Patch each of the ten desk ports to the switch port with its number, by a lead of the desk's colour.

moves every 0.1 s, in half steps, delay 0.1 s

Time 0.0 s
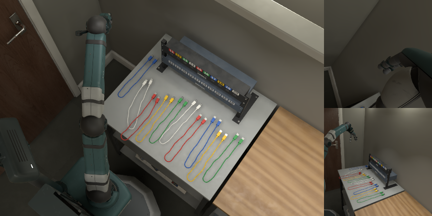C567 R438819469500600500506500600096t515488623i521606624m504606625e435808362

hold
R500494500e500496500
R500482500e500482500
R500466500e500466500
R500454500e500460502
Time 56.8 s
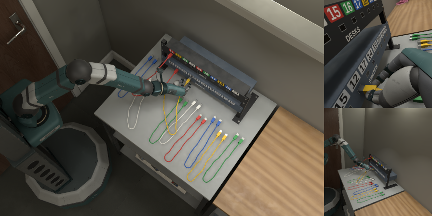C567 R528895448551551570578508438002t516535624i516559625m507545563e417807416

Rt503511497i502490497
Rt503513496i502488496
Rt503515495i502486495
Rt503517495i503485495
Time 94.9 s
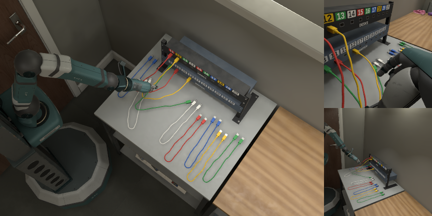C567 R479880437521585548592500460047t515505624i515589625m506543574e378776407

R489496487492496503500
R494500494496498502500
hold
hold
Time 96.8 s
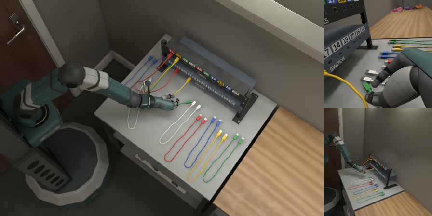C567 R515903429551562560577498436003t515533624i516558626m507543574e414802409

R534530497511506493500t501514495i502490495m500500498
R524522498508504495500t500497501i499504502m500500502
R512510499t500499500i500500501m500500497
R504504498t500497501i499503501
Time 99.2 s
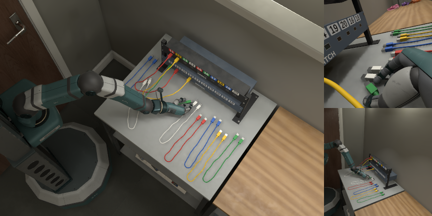C567 R529917430557553563574500433015t516525625i516568625m507543574e426821410

R502504500
Rt498499499i499500500
hold
Rt498505500i499495500
Rt499504500i500495500
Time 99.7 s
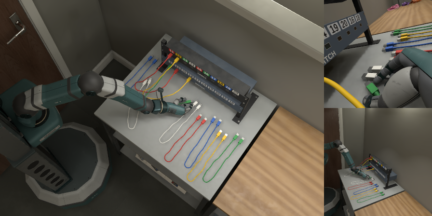C567 R530917431557552563574500433014t516526624i515567626m507543574e426821410

R498504500t499504500i500494500
Rt499505500i500494500
Ri500494500
Rt499504500i501492499
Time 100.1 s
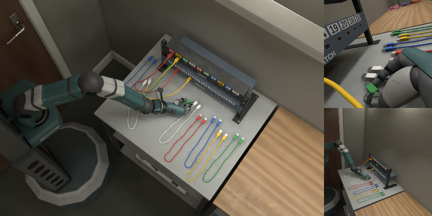C567 R530917430557552563574500433008t516530625i515563626m507543574e426821410

Rt499501500i500496499
Rt499508497i501491497m500500499
Rt500514495i502486495m500500497
Rt500519493i503482493
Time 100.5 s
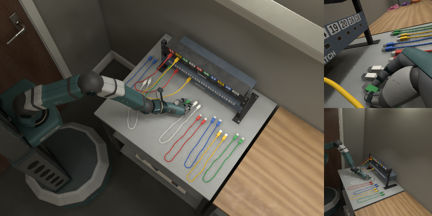C567 R530917431557552563574500433003t516533624i516559626m507543574e426821410

Rt501516494m500500497
Ri503482493m500500497
Rt501515495m500500497
Rm500500497
hold
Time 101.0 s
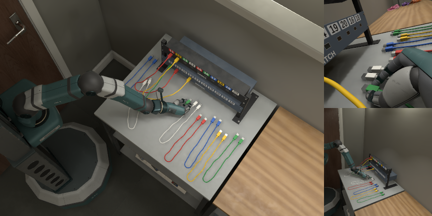C567 R530917431557552563574500433001t516535623i516559626m507544569e426821410

Rm500500497
hold
R498496500m500500497
R498482500
R500460502t502512496i503484494m500501498
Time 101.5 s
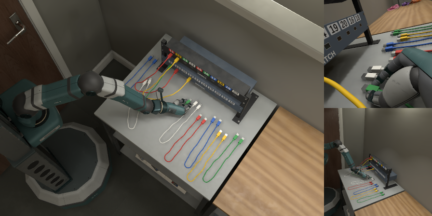C567 R529917430557553563574500433001t515535623i516559625m507544565e425820410

R502442506t501507498i502490496m500501498
R499428512500498500500t501505499i501492497
R492418519502498500500
R484412527502496500500i501492498
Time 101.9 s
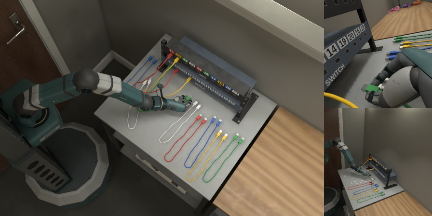C567 R529906432557553563574500433003t515533624i516558625m507545563e422813410

R475412534500494500500t501508498
R469418540500494500500
R467422542502494500500
R469422544502492500500
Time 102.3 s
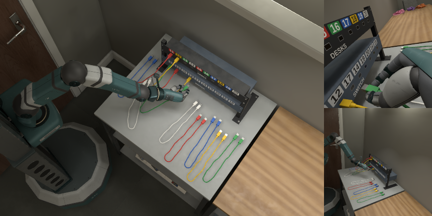C567 R524886439554552566577501436003t515533624i516559626m507545562e410797412

R468422548500492500500
R472430548500492500500
R481446543500492500500
R493466536500494500500
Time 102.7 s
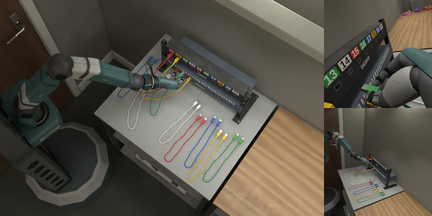C567 R518872447551551569580501440003t515533624i516559626m507545562e402791413

R504482530
R508494521502498500500
R505498510t502507498
hold
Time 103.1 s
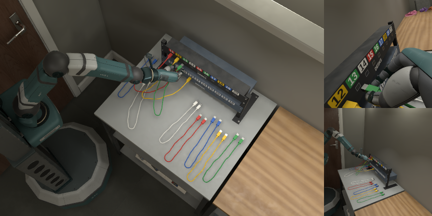C567 R518867453549551571582501443003t515533624i516559626m507545562e400790414

hold
hold
hold
hold
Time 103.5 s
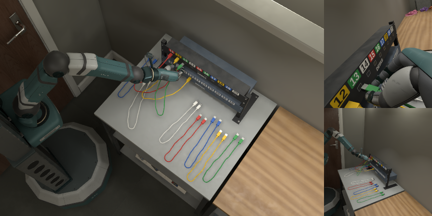C567 R518867454549551571582501443003t516533624i516559626m507545562e400789414

hold
hold
hold
hold
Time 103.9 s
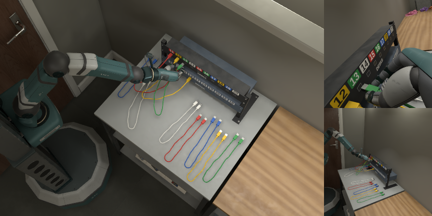C567 R518867454549551571582501443003t516533624i516559626m507545562e400789414

R502500500498498502500
R504500502496498502500
R506502502494498504500
R506502504494498504500
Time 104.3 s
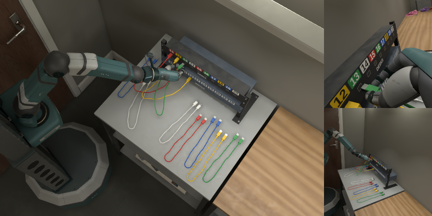C567 R519867454548553570582501443003t516533624i516559626m507545562e401790415

R504500502496498502500
R504500502496498502500
R504500504
R504500506
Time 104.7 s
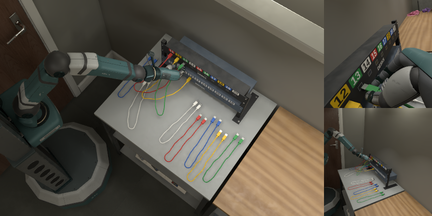C567 R520868454546556569583500445003t516533624i516559626m507545562e401790415

hold
R502500504
R502500504500500500500
R502500504
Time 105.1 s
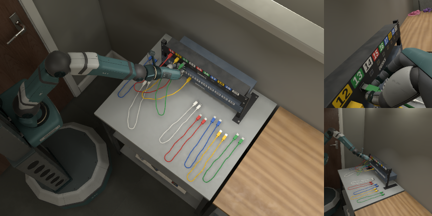C567 R520868455545556569584501445003t516533624i516559626m507545562e401790415

R504500504
R506500506500500500500
hold
Rt503509498i502490497
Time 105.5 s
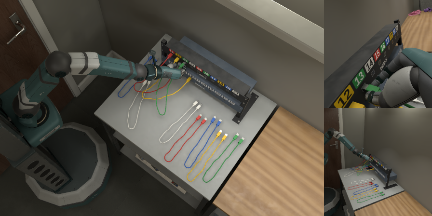C567 R521868456545556570584501445003t516533624i516559626m507545562e402791415

Rt503511497i502488496
Rt503512496i502487495
Rt502514495i502485494
Rt502516495i503484494
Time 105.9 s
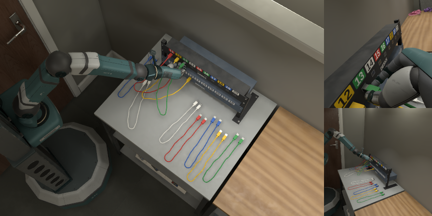C567 R521868456545556570584501445003t517534624i516558625m507545562e402791415

Rt502516494i503483493
hold
Rt503521492i504478491m500500501
R502500506t504533484i507467482
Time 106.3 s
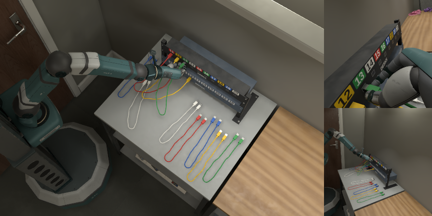C567 R521868456545556570584501445002t517534624i516558625m507545562e402791415

R503500508t505536482i508464479
R503500512500498500500t505536481i508463478
R503500516
R504500520
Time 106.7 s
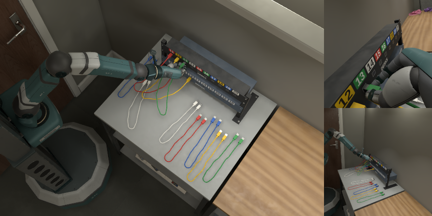C567 R521868456545556570584501445001t517536623i516558625m507545563e402791416

R506500525500496500500m500500499
R510502529
R512502531t504535482
R510504531
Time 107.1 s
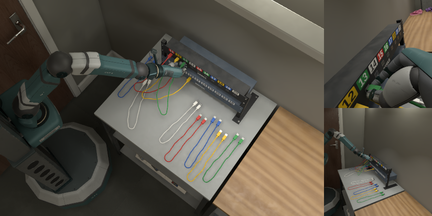C567 R522867458544556570584501446000t515536623i516558625m507545562e403792416

R508504529
hold
hold
R504504526500496498500
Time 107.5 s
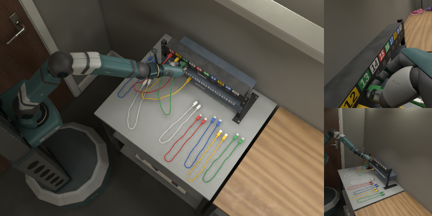C567 R522867458544556570584501446000t515537623i516559625m507545562e403792416

R504504524500498498500t504525489i506471486
R501504510t501508497i502491497
R500504496500502500500t500499500i500501500
R500504496t500496500i500503500
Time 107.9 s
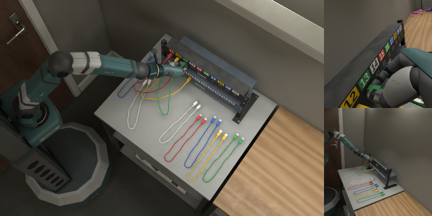C567 R522867458545556570584501446002t515535623i516560626m507545562e403792416

R498500498t499495500i499504500
R495494492
R489484481500502500500t500498500m500500502
R484476473500504500500t500499501m500497504
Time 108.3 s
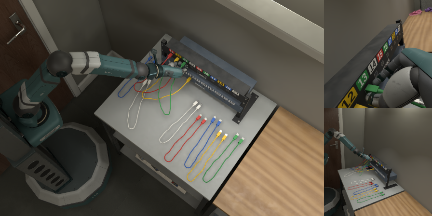C567 R522867457545556570584501445008t514531623i515564626m507545562e402791416

R481472464500504500500t501499501m499500505
R484470445500508504500m499500504
R492468423499512508500m500501507
R497468409499516510500m500500506
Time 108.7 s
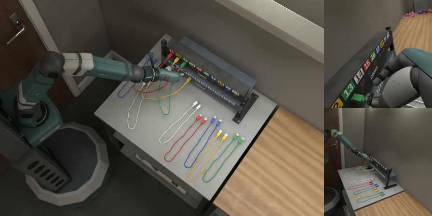C567 R518861446548557567581502441009t515530624i515565626m506543568e397787412

R499470408499516508500m500500505
R498476420499514508500
R499482434500512506500
R502488452500508504500
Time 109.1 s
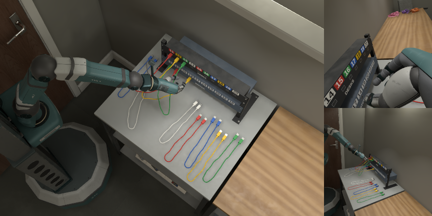C567 R518855427551560562573507432009t515530624i515565626m506543574e391782406

R501490466500506502500
R501494482
R501498492
hold
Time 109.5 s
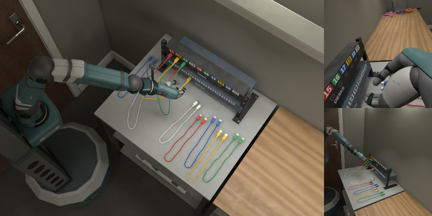C567 R518854423552560560571508430009t515530624i515565626m506543574e390782405

hold
hold
R500504500t500499500
R506520502i500500499
R512544503
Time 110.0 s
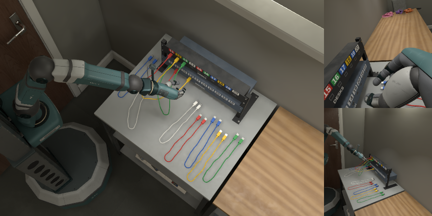C567 R518854423552560560571508430009t515529624i515565626m506543574e391782405

R520570504500500496500
R524590502500500494500
R526598502500500494500
R526600502500500494500
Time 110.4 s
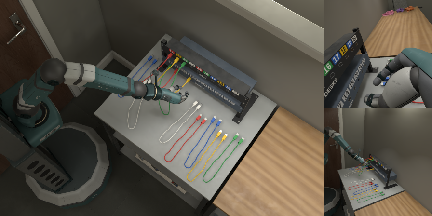C567 R523870424554559560572506430010t515529624i515564625m506543574e399788405

R526600504501500492500
R526600502501500492500
R526600502500500494500
R524596502500500494500
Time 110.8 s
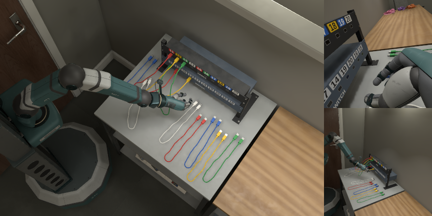C567 R528891424556556561572503431010t515529624i515564625m506543574e413800406

R518582501
R512564501500500496500
R504544500500500496500
R500532502
